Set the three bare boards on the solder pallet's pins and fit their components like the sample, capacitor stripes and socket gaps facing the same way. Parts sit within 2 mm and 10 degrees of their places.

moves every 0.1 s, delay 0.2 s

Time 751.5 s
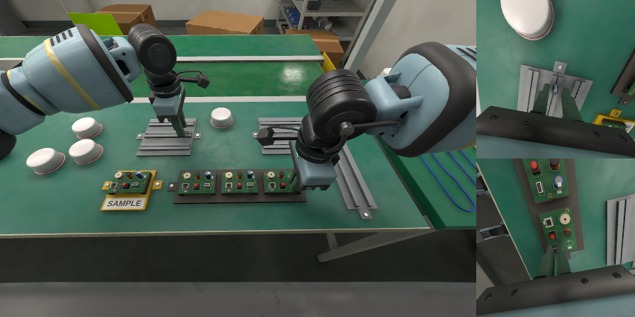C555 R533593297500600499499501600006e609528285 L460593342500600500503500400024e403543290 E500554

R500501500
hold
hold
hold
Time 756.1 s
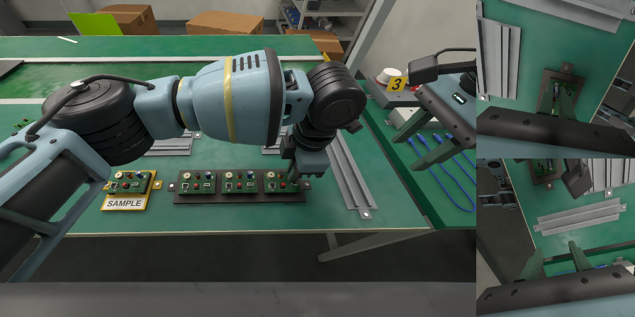C555 R576564298500600500499500600050e637523253 L533592304500600500503500400011e456542296 E500554

hold
L500500500499500500504
hold
hold
hold
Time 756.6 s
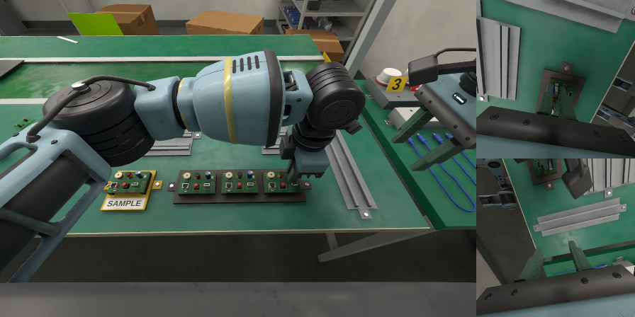C555 R576564298500600500499500600050e637523253 L533592304500600500503500400015e456542296 E500554

L500495500
L500484500
L494480500
L483486499
L470492498500500500535
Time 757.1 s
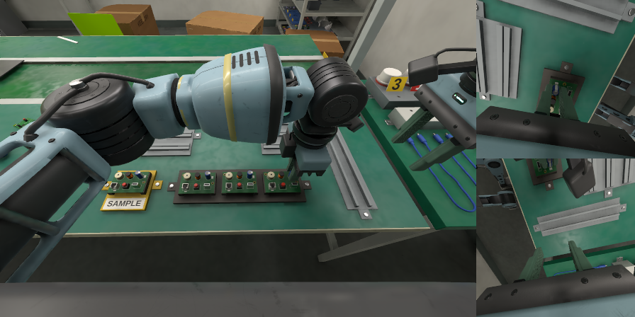C555 R576564298500600500499500600050e637523253 L533588304500600500503500400015e455539296 E500554

L459492497e458495505
L452490496
L450489496
L450490496
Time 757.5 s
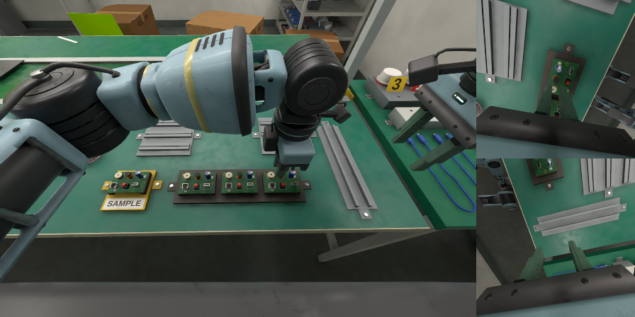C555 R576564298500600500499500600050e637523253 L521584303500600500503500400015e444538298 E500554

L450490496
L450489496e452495491
L450489496500501500500e453495488
L451489496e454495485
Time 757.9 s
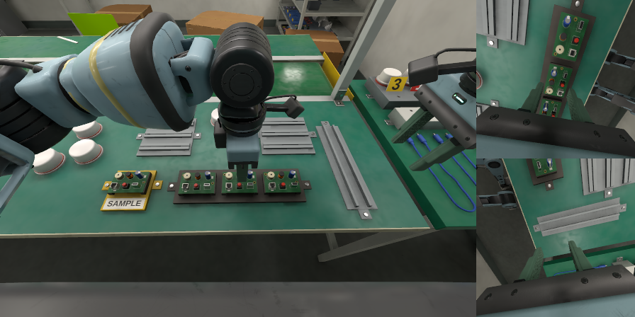C555 R576564298500600500499500600050e637523253 L497579301500600500503500400050e418537295 E500554

L450490496
L451489497
L451490496
L451490496
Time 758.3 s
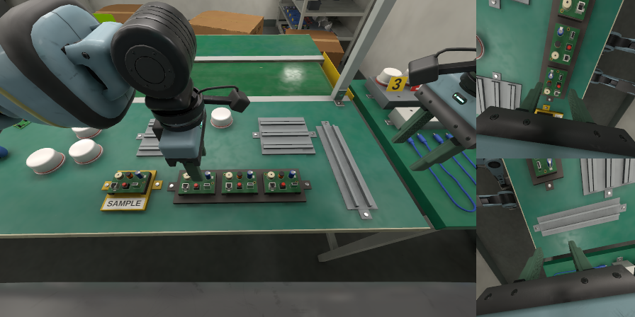C555 R576564298500600500499500600050e637523253 L476574300501600500502500400050e398536288 E500554

L450490496
L451489497e461496467
L451489497e464495465
L451489496500500501500e468495464
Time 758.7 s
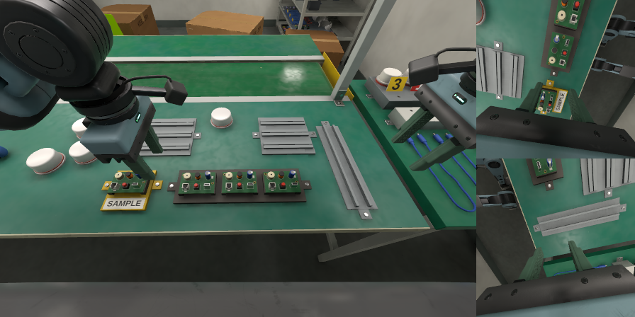C555 R576564298500600500499500600050e637523253 L454570298501600500502500400050e380535275 E500554

L451490496
L457491497
L467493498
L481496499
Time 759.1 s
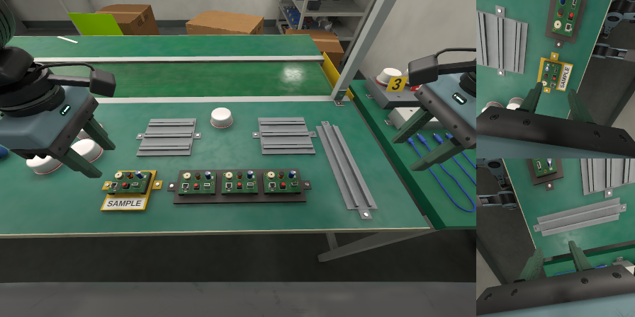C555 R576564298500600500499500600050e637523253 L433565296501600500502500400050e367534259 E500554

L493498500
L499500500
hold
hold
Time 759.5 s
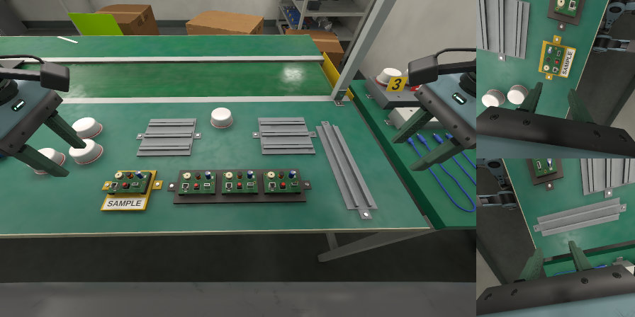C555 R576564298500600500499500600050e637523253 L426564296500600500502500400050e365534255 E500554

hold
hold
hold
hold
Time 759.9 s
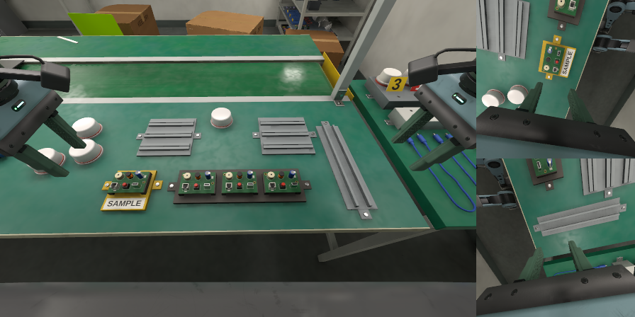C555 R576564298500600500499500600050e637523253 L426564296500600500502500400050e365534255 E500554

hold
hold
hold
hold
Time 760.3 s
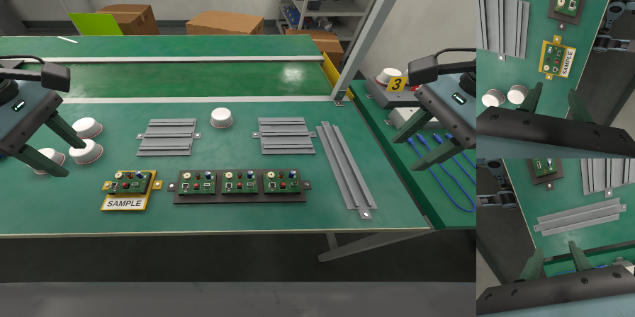C555 R576564298500600500499500600050e637523253 L426564296500600500502500400050e365534255 E500554

done
